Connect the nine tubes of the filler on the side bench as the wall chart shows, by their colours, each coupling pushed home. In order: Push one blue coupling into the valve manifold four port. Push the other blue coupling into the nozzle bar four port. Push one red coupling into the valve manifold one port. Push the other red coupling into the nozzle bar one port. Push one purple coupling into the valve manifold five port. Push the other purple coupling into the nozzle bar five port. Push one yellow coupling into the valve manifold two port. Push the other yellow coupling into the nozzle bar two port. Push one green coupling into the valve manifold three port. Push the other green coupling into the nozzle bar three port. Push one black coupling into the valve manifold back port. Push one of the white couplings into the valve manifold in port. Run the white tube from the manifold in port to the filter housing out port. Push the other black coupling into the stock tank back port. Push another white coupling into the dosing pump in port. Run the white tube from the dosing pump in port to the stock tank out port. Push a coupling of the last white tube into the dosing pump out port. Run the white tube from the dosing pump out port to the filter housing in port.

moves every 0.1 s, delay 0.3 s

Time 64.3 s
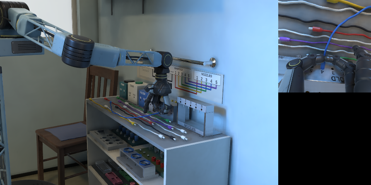C513 R524616648500600500447500585000t500489658i530596676m500506660r470596676e434530578

Rt500492501i500511492m500510501r500511491
R499500501t500496500i500504497m500504500
R500500501t500499500m500500499
R500496500t500501500m500499500
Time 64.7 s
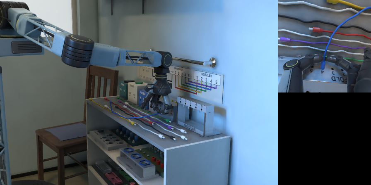C513 R524616648500600500448500585011t500482658i530623658m500516660r470622659e434530578

R498485499t500501500m500499500
R492474497500499500500
R481467495500498500500e489487482
R468469497500496500500e483490477
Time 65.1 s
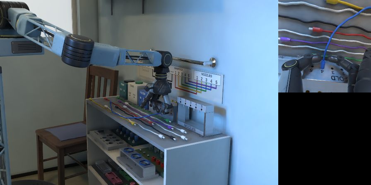C513 R524615648500600500448500585015t500480658i530624658m500518660r470624657e434530578

R457478504500491500500e481492477
R451488513500487501500e483497482
R450494520500485501500e488499488
R453497526500484501500e494499494
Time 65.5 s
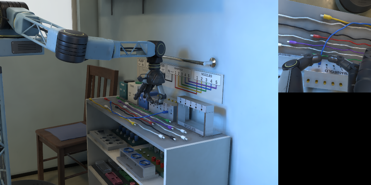C513 R513602647501600500443500582015t500480658i530624658m500518660r470624657e429525571

R458498532500483501500e502500502
R463499538500481501500e509500509
R467501543500480502500e516501516
R469502546500480502500e520501520
